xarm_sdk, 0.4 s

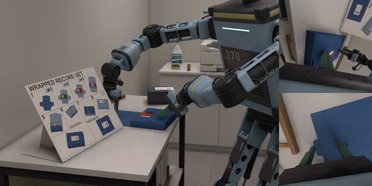R 540 -437 20, 8 -10 -99, -70 70 -12, 70. L 380 -189 47, 55 -55 -63, 44 -45 77, 0. Base. Camera 1131 1269 564, -40 -89 -24, -91 41 -1
right.set_servo_cartesian([539.8, -436.8, 19.6, -173.0, -0.8, -135.1])
right.set_gripper_position(544)
left.set_servo_cartesian([380.1, -189.4, 46.7, 129.2, -0.5, 44.8])
left.set_gripper_position(0)
base.move(0.0, 0.0, 0.0)

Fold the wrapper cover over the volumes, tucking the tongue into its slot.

right.set_servo_cartesian([557.9, -434.3, 14.2, -181.2, -0.9, -135.3])
left.set_servo_cartesian([381.0, -189.9, 39.1, 129.3, -0.5, 44.8])
